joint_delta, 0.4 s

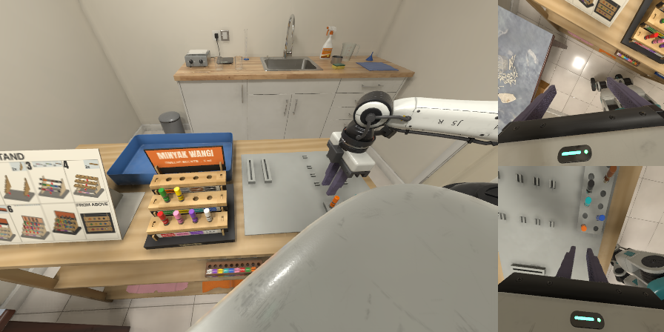R joints 74 112 -81 132 -89 81 -36, 242 -448 140, 0 1 -100, -84 55 0, 28. L joints 115 67 -87 110 -71 110 -133, 380 330 324, 0 0 -100, 0 -100 0, 128. Torso joints 389. Base. Head -37 45. Camera 135 -49 560, 56 -43 -71, -60 -80 0

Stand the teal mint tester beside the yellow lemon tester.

R500622432422505446301500 L498501499502498497500500 T502 B500500500
